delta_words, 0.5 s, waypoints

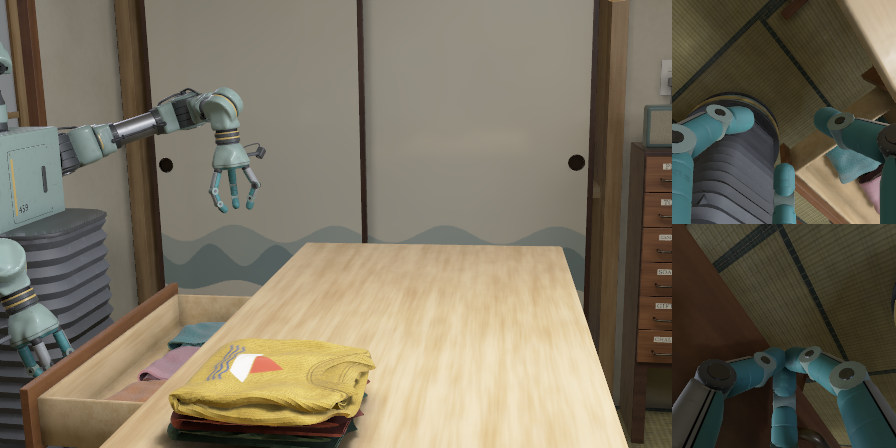R -523 565 1393, 36 93 -7, -29 19 94, 0, tips 0 -6 147, 6 4 148, -7 5 147. L -252 342 1943, 8 100 -2, 93 -9 -35, 52, tips 0 34 146, 29 -17 147, -29 -17 147. Base. Camera 1290, -1 20 98, 100 3 0

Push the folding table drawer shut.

R right 4 down 3 away 1 tipaway 0t500505498i494497497m504497497 L left 1 up 1 tipaway 0 close 1t500500500i500500500m500499500 B500500500
